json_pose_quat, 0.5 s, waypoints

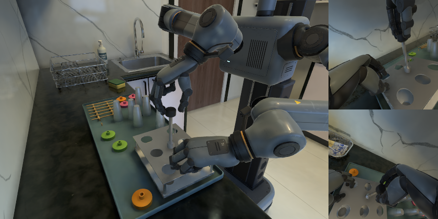R 590 109 194, 0 1 -100, 87 -50 -1, 32, tips 18 23 124, 26 71 125, 6 71 125, -14 43 58. L 614 198 81, 12 -49 -86, -87 36 -33, 21, tips 17 -29 124, 25 -66 125, 6 -67 124, -13 -40 67. Base. Camera 852 462 428, -49 -73 -48, -82 57 -2
{"right": {"position": [0.590, 0.109, 0.194], "rotation": [0.003, -0.865, -0.502, 0.000], "gripper": 0.032, "thumb": [0.018, 0.023, 0.124], "index": [0.026, 0.071, 0.125], "middle": [0.006, 0.071, 0.125], "ring": [-0.014, 0.043, 0.058]}, "left": {"position": [0.614, 0.198, 0.081], "rotation": [0.081, 0.509, -0.820, 0.250], "gripper": 0.021, "thumb": [0.017, -0.029, 0.124], "index": [0.025, -0.066, 0.125], "middle": [0.006, -0.067, 0.124], "ring": [-0.013, -0.040, 0.067]}, "base": [0.000, 0.000, 0.000]}

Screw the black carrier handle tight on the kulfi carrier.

{"right": {"position": [0.591, 0.109, 0.194], "rotation": [0.003, -0.500, -0.866, 0.001], "gripper": 0.034, "thumb": [0.017, 0.022, 0.124], "index": [0.026, 0.072, 0.125], "middle": [0.006, 0.073, 0.125], "ring": [-0.013, 0.040, 0.067]}, "left": {"position": [0.614, 0.199, 0.077], "rotation": [0.082, 0.509, -0.820, 0.248], "gripper": 0.029, "thumb": [0.013, -0.021, 0.124], "middle": [0.006, -0.067, 0.125], "ring": [-0.013, -0.040, 0.068]}}
